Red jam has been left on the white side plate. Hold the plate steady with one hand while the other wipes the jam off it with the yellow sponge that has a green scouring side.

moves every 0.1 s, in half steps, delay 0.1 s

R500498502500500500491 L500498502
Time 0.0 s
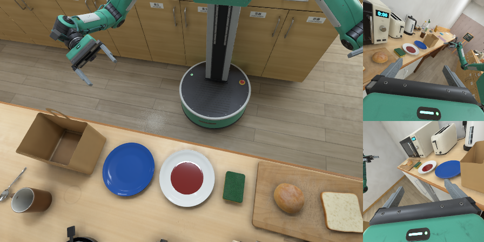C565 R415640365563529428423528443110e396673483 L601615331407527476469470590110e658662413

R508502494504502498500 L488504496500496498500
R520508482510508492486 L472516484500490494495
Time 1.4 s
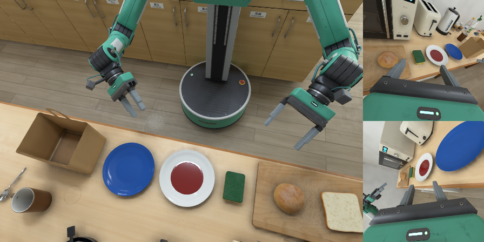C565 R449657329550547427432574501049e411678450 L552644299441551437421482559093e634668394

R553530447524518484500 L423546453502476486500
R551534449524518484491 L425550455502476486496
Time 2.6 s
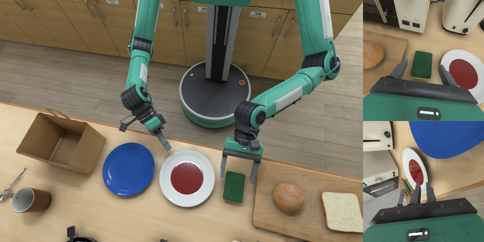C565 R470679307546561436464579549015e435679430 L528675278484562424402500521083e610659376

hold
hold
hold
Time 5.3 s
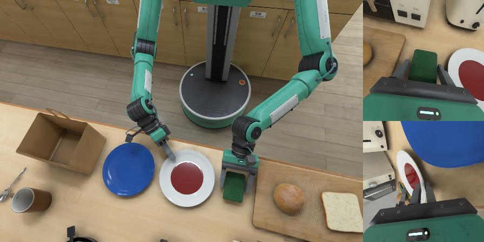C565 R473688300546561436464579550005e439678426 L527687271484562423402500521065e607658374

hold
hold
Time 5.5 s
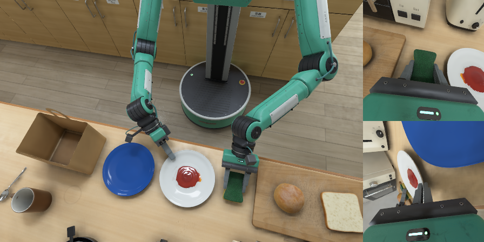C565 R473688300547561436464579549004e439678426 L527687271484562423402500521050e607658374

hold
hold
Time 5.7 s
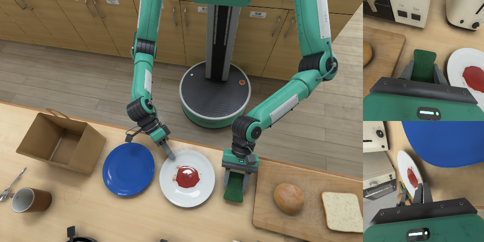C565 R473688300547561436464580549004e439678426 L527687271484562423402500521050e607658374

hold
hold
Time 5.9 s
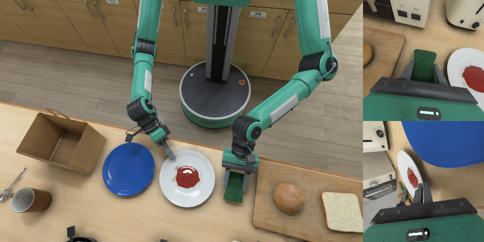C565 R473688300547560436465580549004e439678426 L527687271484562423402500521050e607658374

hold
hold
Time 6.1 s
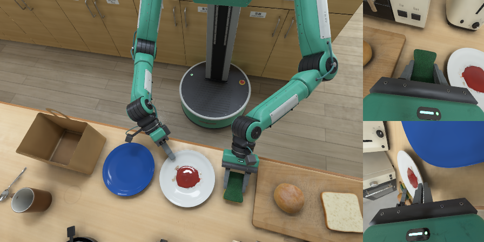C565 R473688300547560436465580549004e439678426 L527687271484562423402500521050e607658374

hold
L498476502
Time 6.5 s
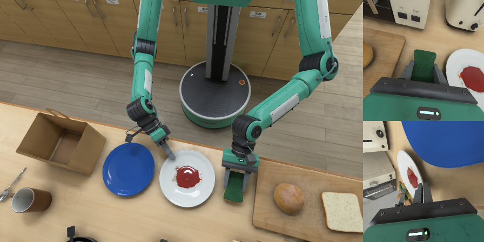C565 R473688300547560436465580549004e439678426 L527682271483562424402500521049e607657373

L446434515500514500500
L418454519500516500500
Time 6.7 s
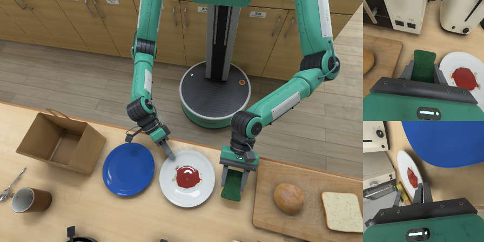C565 R473688300547560436465580549004e439678426 L523677272480562424403500525049e606655372

L402480523500516500500
L396494523500518500500
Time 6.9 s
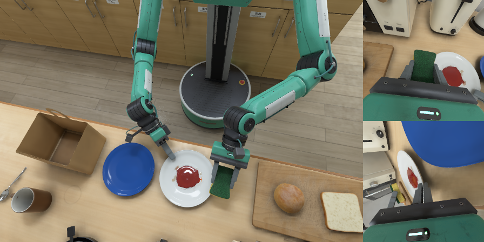C565 R473688300547561436465580549004e439678426 L513673274476563426405500531049e602653370

L400500523500518500500
L410506523500516500500
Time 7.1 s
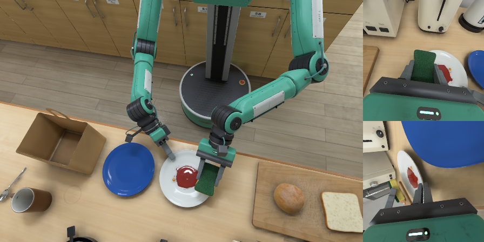C565 R473688300547560436465580549004e439678426 L499673277470563428408500539049e592652369

L422516521500516500500
L448528515500514500500
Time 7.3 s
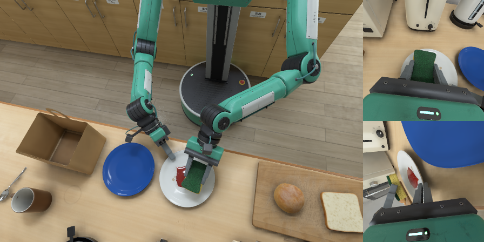C565 R473688300547560436465580549004e439678426 L492674279467563430410500543049e589652368

L474532508498510502500
L490522504498506502500
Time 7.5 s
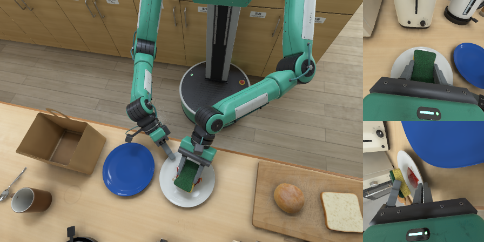C565 R473688300547560436465580549004e439678426 L487678280463563431412500547049e585653369

hold
hold
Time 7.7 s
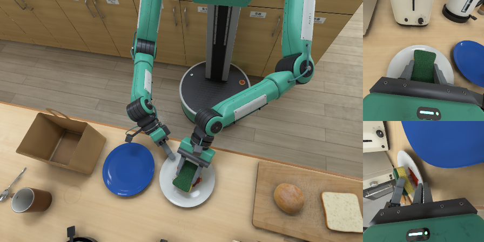C565 R473688300547560436465580549004e439678426 L486680280462562432413500549049e584654369

hold
hold
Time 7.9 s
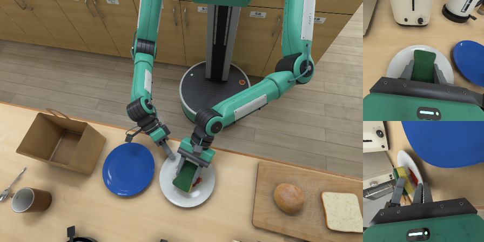C565 R473688300547560436465580549004e439678426 L486680280462562432413500549049e584654369

hold
hold
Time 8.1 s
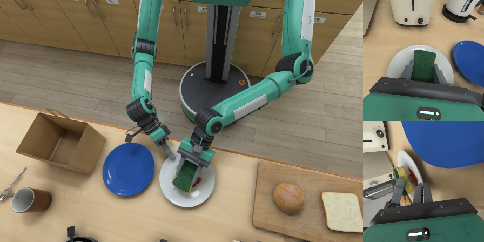C565 R473688300547560436465580549004e439678426 L486680280462562432413500549049e584654369

hold
L502508502
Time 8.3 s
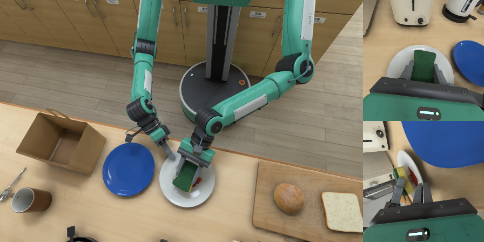C565 R473688300547560436465580549004e439678426 L486680280462562432413500549049e584654369

L502516500
L502516498
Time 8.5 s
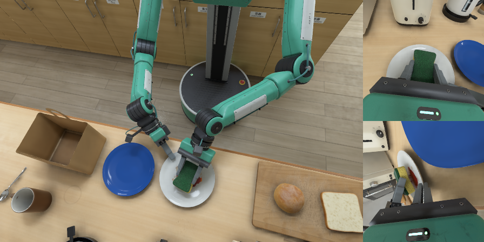C565 R473688300547560436465580549004e439678426 L486682280462562432413500549049e584655370

L498510498
L494504502
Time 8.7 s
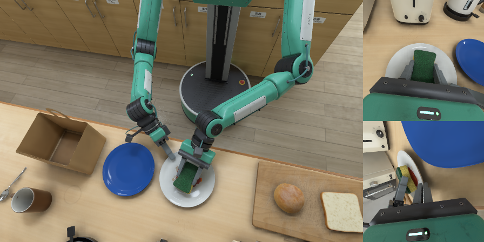C565 R473688300547560436465580549004e439678426 L486683279462562432413500549049e584655370

L492500506
L494498510
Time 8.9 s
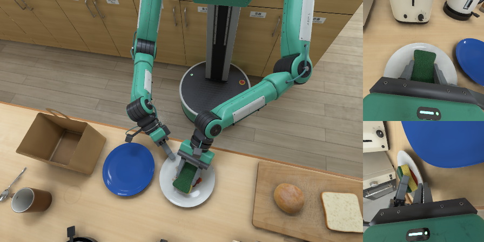C565 R473688300547560436465580549004e439678426 L485684279462562431413500549049e583655370

L500498512
L506498510
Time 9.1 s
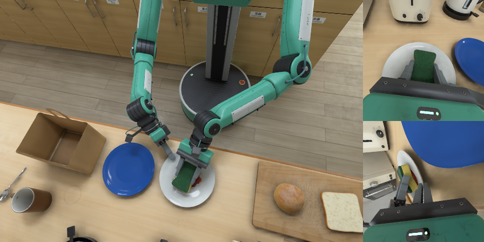C565 R473688300547560436465580549004e439678426 L485684280462562431413500549049e583655370

L510498508
L514498502
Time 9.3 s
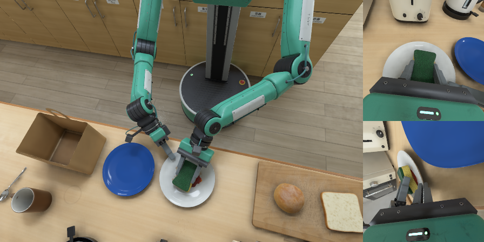C565 R473688300547560436465580549004e439678426 L486684281462562431413500549049e584656371

L516498496
L514498492
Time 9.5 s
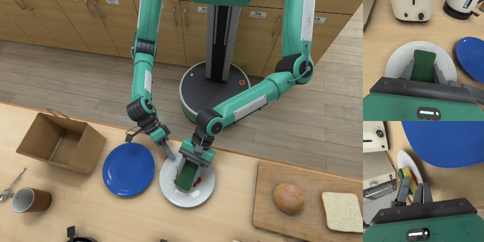C565 R473688300547560436465580549004e439678426 L488684280462562431413500549049e586656371

L510498488
L502498488
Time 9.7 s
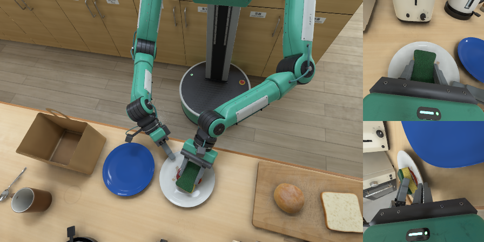C565 R473688300547560436465580549004e439678426 L489684279462562432413500549049e586656370

L492498490
L484498496
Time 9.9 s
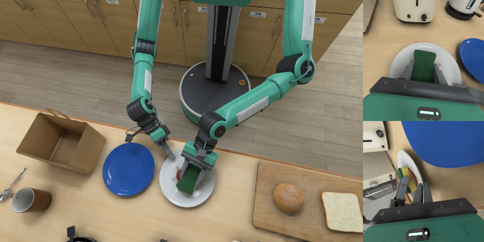C565 R473688300547560436465580549004e439678426 L488684278462562432413500549049e584655370

L480498502
L480498512
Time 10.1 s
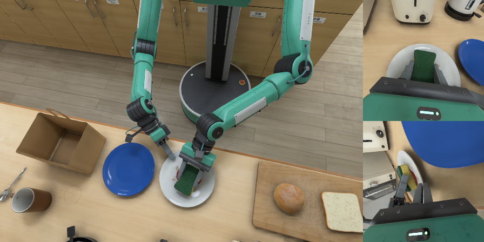C565 R473688300547560436465580549004e439678426 L486684277462562432413500549049e582655370

L484496518
L494498520
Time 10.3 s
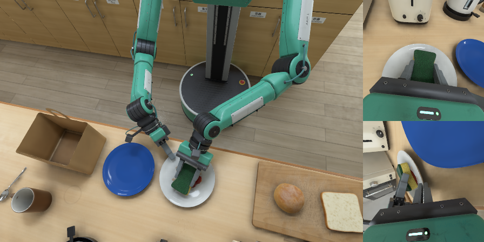C565 R473688300547560436465580549004e439678426 L484684279462562432413500549049e581655370

L502498520
L512500516
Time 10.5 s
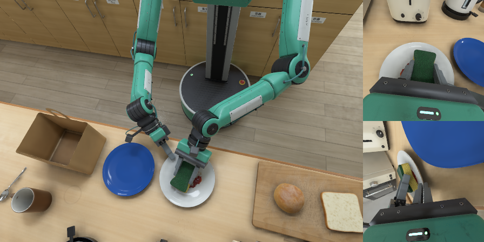C565 R473688300547560436465580549004e439678426 L484684281462562431413500549049e582656371

L520498510
L524498500
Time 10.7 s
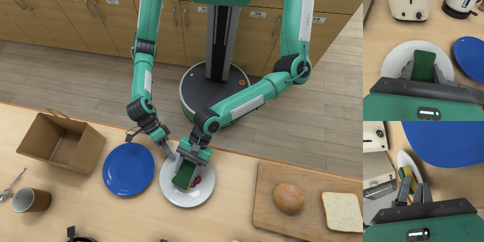C565 R473688300547560436465580549004e439678426 L486684282462562431413500549049e585657371

L526498492
L522500484
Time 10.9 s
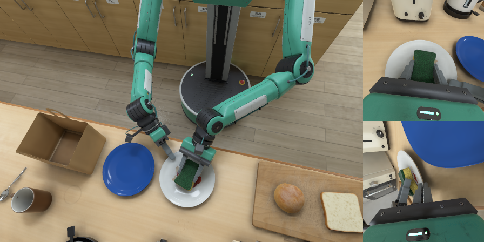C565 R473688300547560436465580549004e439678426 L489684281462562431413500549049e587657371

L512498480
L500498480
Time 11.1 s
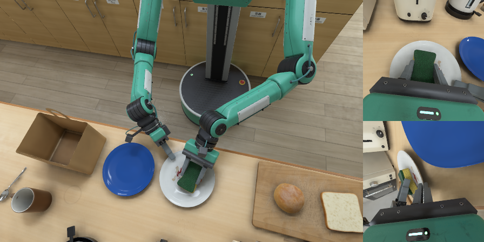C565 R473688300547560436465580549004e439678426 L490684278462562432413500549049e587656370

L486498484
L476498496
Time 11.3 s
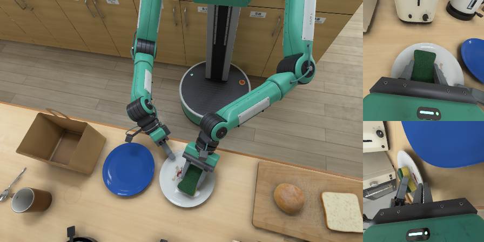C565 R473688300547560436465580549004e439678426 L490685277462562432413500549049e586655370

L470496506
L474498514
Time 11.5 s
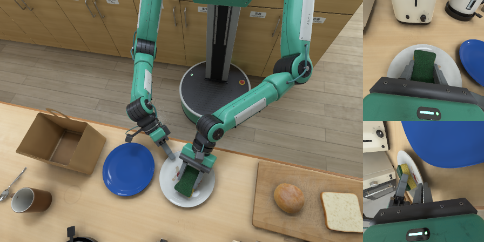C565 R473688300547560436465580549004e439678426 L487685276462562432413500549049e583655370

L478498520
L488498524
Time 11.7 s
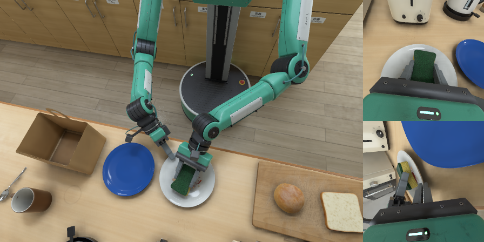C565 R473688300547560436465580549004e439678426 L484685278462562432413500549049e581655370

L498498526
L510498522
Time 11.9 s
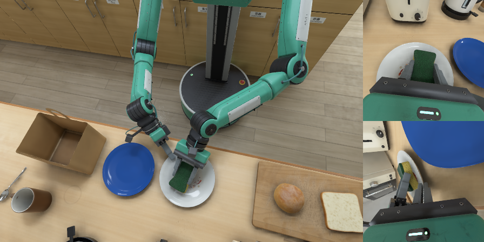C565 R473688300547560436465580549004e439678426 L483684281462562431413500549049e581656371

L520498518
L526500508
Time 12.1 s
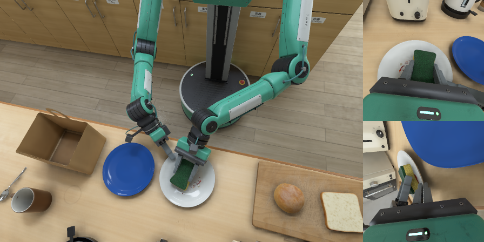C565 R473688300547560436465580549004e439678426 L485684283462562431413500548049e584657371

L528500498e522494496
L530498486
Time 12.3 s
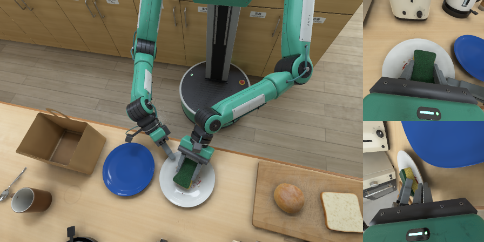C565 R473688300547560436465580549004e439678426 L488685283462562431413500549050e587657371

L526498480
L516500478
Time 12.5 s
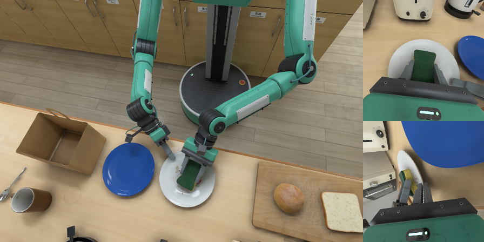C565 R473688300547560436465580549004e439678426 L490685280462562432413500549049e588656371

L506498476
L492498480
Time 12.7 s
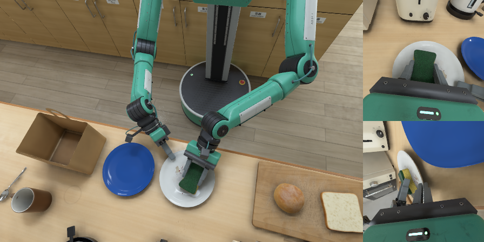C565 R473688300547560436465580549004e439678426 L491685277462562432413500549049e587655370

L482498488
L472498498
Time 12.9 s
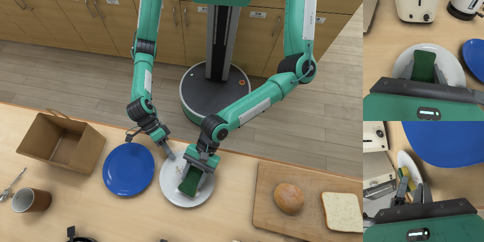C565 R473688300547560436465580549004e439678426 L489685276462562432413500549050e585654369

L466498506
L478498508
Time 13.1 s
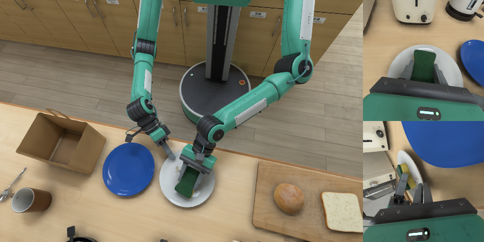C565 R473688300547560436465580549004e439678426 L487685276462562432413500549050e583654369

hold
hold
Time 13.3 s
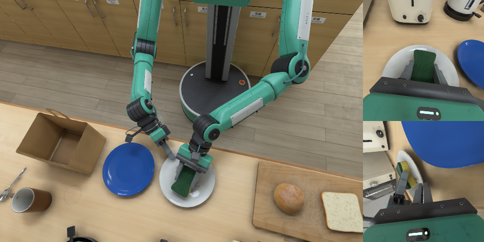C565 R473688300547560436465580549004e439678426 L484685276462562431413500549050e581653369

hold
hold
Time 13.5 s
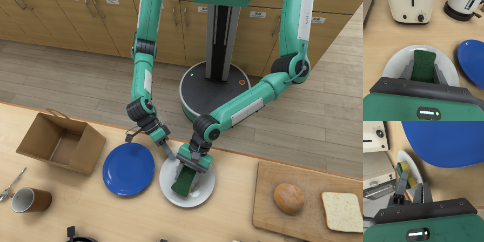C565 R473688300547560436465580549004e439678426 L485685276462562431413500549050e581653370

L490498512
L480500524
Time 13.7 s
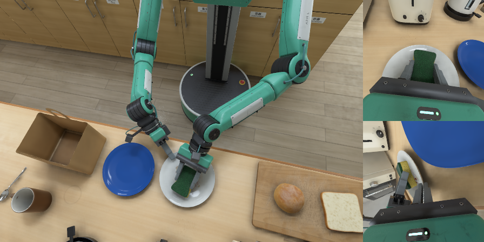C565 R473688300547560436465580549004e439678426 L485685276462562431413500549050e581653370

L484500530
L496500530
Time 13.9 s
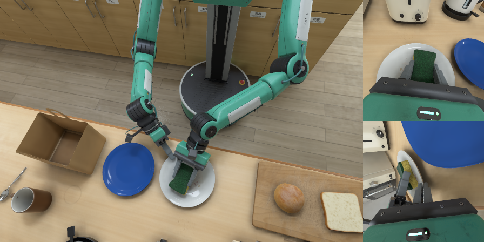C565 R473688300547560436465580549004e439678426 L482685280462562431413500549050e580655370

L510500526
L522500520
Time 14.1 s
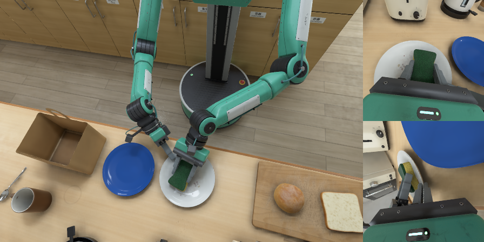C565 R473688300547560436465580549004e439678426 L482685283462562431413500549050e582656371

L532500508
L536500498
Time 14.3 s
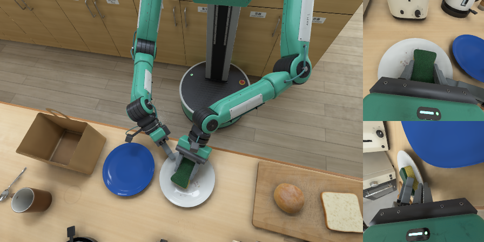C565 R473688300547560436465580549004e439678426 L486685284462562431413500549050e585657371

L538500484
L532500474
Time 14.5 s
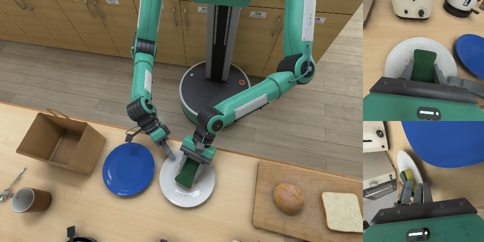C565 R473688300547560435465580549004e439678426 L490685282462562432413500549050e588657371

L522500468
L508500470
